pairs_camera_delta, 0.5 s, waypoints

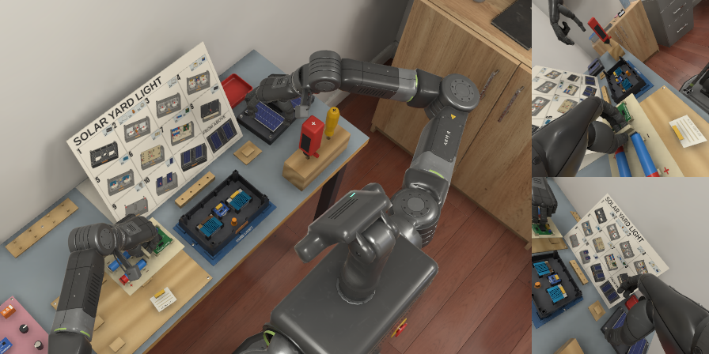R 10 -145 1593, -6 51 86, -95 -29 11, 66, tips 15 6 124, 24 88 125, 6 88 125, -10 40 66, -21 40 59. L -283 170 1546, -8 49 87, -68 61 -41, 3, tips 15 -39 124, 24 -57 125, 6 -57 125, -10 -42 56, -22 -42 51. Base. Camera 2347, 6 -50 -86

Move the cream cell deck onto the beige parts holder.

R: position x=+0 y=+1 z=+0 grip=+1 thumb thumb_x=+0 thumb_y=+0 thumb_z=+0 index index_x=+0 index_y=+1 index_z=+0 middle middle_x=+0 middle_y=+0 middle_z=+0 ring ring_x=+0 ring_y=+0 ring_z=-1 little little_x=+0 little_y=+0 little_z=+0 | L: position x=-85 y=+64 z=-17 rotation rx=-1.0 ry=+0.7 rz=-1.0 grip=-3 thumb thumb_x=+2 thumb_y=-17 thumb_z=-7 index index_x=-1 index_y=+7 index_z=-2 middle middle_x=-1 middle_y=+9 middle_z=-4 ring ring_x=+0 ring_y=+0 ring_z=+0 little little_x=+1 little_y=+0 little_z=+0 | base forward=+1 left=-1 turn_left=+0.0
